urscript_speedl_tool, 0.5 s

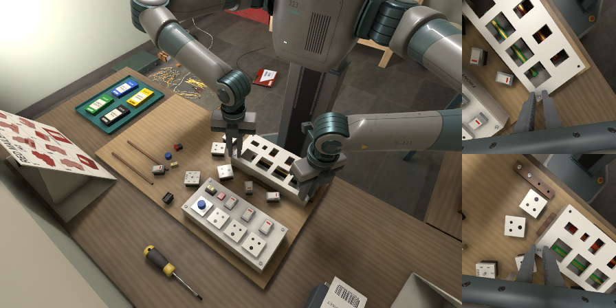R -5 653 515, 0 100 0, 99 0 -14, 16. L 199 653 358, 0 100 0, 92 0 39, 16. Base. Camera 727, -2 79 62, 100 3 0

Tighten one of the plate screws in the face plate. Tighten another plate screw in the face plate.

speedl(in_tool([0.000, 0.000, 0.000, 0.00, 0.00, -0.82]), a=5) # right
rq_move(254) # right
speedl(in_tool([0.000, 0.000, 0.000, 0.00, 0.00, -0.82]), a=5) # left
rq_move(255) # left
set_base([0.000, 0.000, 0.000])
